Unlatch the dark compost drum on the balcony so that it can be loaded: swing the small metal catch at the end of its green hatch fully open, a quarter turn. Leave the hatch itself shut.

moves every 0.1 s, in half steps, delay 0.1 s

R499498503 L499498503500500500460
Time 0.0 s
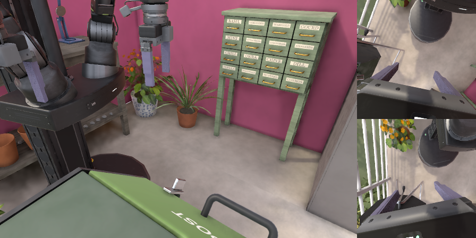C531 R414559355500600500532500595110e356470413 L485560410500600500531500595110e441476480

L501500497498498501460
L503502491496494505460
L507506478493486507460
L513508465489478512460
L516510456485472517460
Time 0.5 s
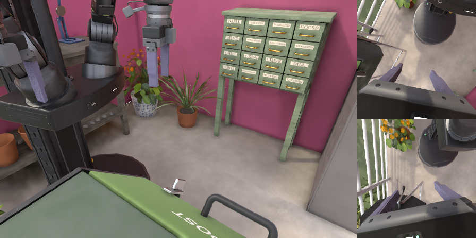C531 R414559355500600500532500595110e357470413 L486561406495600496524505597082e442477478

L516512451483470518460
L516512451482470517466
L517510450482470517500
L517510450483470518500
L517512450483470518500
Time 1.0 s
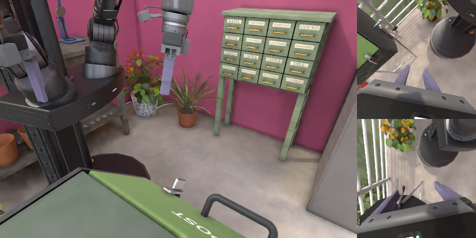C531 R414559355500600500532500595110e356470413 L491565392482596478493521598037e451485473

L516512448482470517500
L516510448482470517500
L517510450485470517500
L517510450485470517500
L515510450482470517500
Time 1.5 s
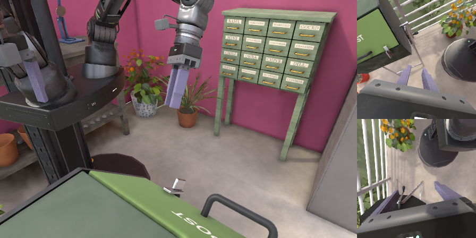C531 R414559355500600500532500595110e356470413 L496568377475588459462530587035e458493469

L515512450482468517500
L515512450482468517500
L516512451482470517500
L515512450482470517500
L515514450483470518500
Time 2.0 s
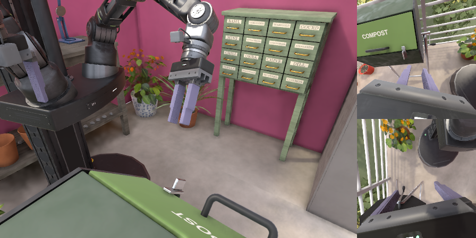C531 R414559355500600500532500595110e356470413 L500572362476576439433533567035e463499467

L513514451483470518500
L511516452484470515500
L507518457486472514500
L503516465487476513500
L500510474489482509500
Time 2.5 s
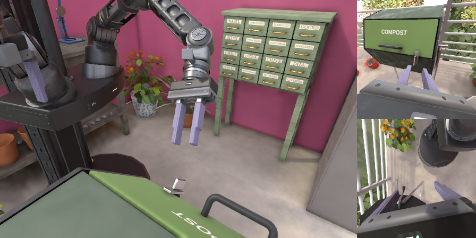C531 R414559355500600500532500595110e356470413 L504577349484563424413528541035e466506464

L499506484493488504500
L498502494497494502500
L498500501498498501500
L499498503
hold
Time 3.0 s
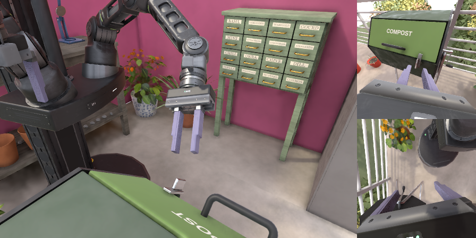C531 R414559355500600500532500595110e356470413 L504579345488559420409526533035e467507464

hold
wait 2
L497496502
hold
L498496504
hold
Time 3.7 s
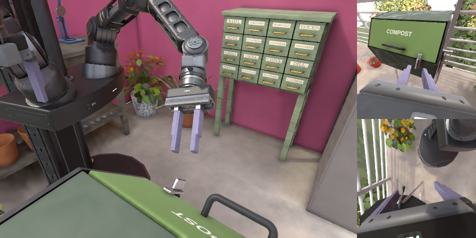C531 R414559355500600500532500595110e356470413 L504579345488559420409526533035e467507464

hold
L496506491500500500494
L493516478
L490528463
L491534453
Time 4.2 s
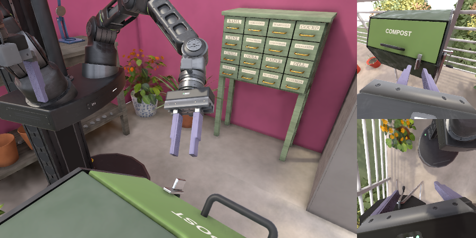C531 R414559355500600500532500595110e356470413 L503580343487559421409525533035e466509462

L492532455
L493524464
L495516477
L497508488
L499502496
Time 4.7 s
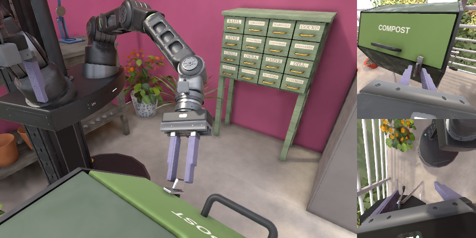C531 R414559355500600500532500595110e356470413 L501589332487560421409525534029e464522453

hold
hold
L499496503499500498486
hold
hold
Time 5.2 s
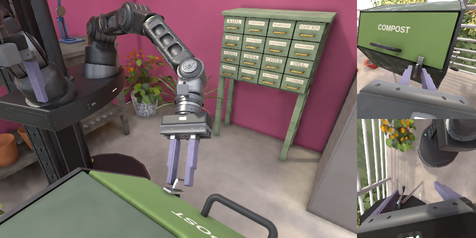C531 R414559355500600500532500595110e356470413 L501589331488559420409526533029e464524453

hold
hold
hold
hold
L498498501499506491500
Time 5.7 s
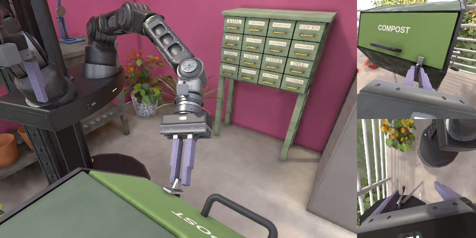C531 R414559355500600500532500595110e356470413 L501589331488559420409526533015e464523453

L498498501497516481500
L498498501493528461500
L499498503491540443500
L499498503491546436500
L498500501490550435490
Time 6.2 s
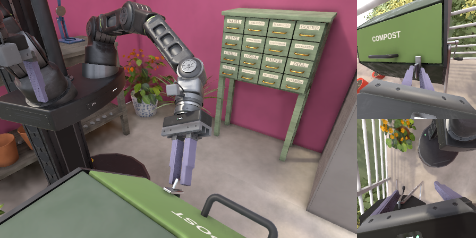C531 R414559355500600500532500595110e356470413 L501589331488559420428550548022e465524453

L498500501490548435485
L497500502490548435500
L497500502490548435500
L497500502490546437500
L497500499492540448500
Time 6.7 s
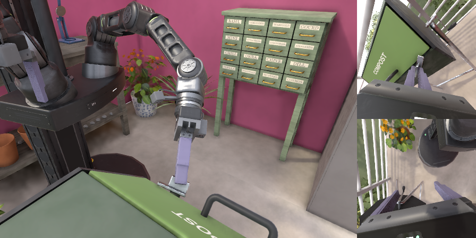C531 R414559355500600500532500595110e356470413 L501589331488559420496580560011e467524455

L497500499494530458500
L497500499494520473500
L497500499494512484500
hold
hold
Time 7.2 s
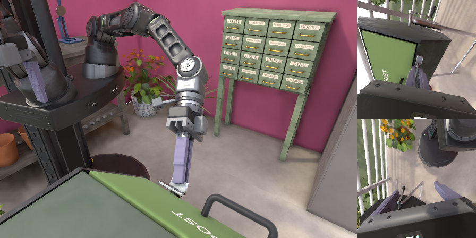C531 R414559355500600500532500595110e357470413 L501589331488560421539576552008e468525455

L497500499494502499516
hold
hold
hold
hold
L499496503
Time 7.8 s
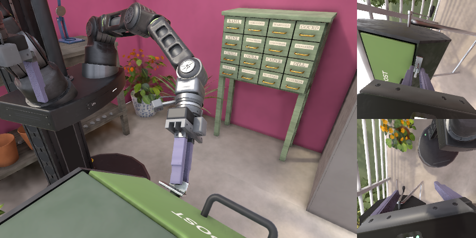C531 R414559355500600500532500595110e356470413 L501589331487559421540576551024e468526456

L501496504500500500540
L501492509500500500540
L501488516500500500540
L503478529500498500540e505460523
L504468543500500500540e509448535
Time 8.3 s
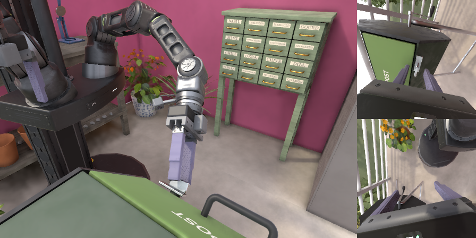C531 R414559355500600500532500595110e356470413 L501588333487559420540577550051e469523457

L507458553500500500540e513444544
L506456560500500500540e512444550
L506460556500500500532
L505464547
L503474534
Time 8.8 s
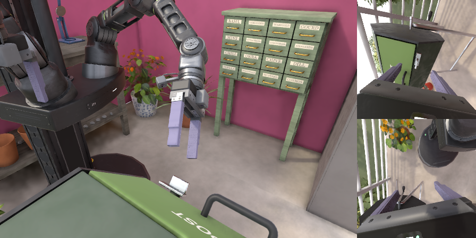C531 R414559355500600500532500595110e356470413 L503578346489559420540577550096e472508470

L503484522
hold
hold
hold
hold
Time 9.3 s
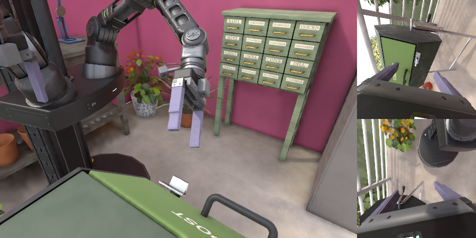C531 R414559355500600500532500595110e356470413 L504575351488559420540577551110e472505474

hold
hold
hold
hold
hold
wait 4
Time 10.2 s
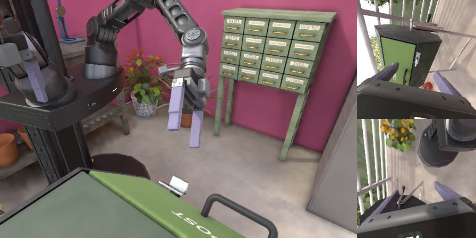C531 R414559355500600500532500595110e356470413 L504575351488559420540577551110e472505474

hold
hold
hold
hold
hold
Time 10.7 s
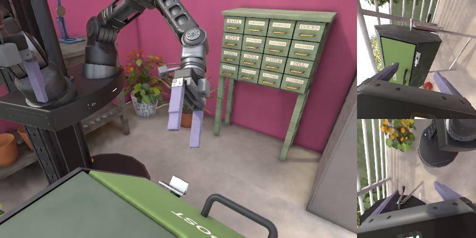C531 R414559355500600500532500595110e356470413 L504575351488559420540577551110e472505474

done
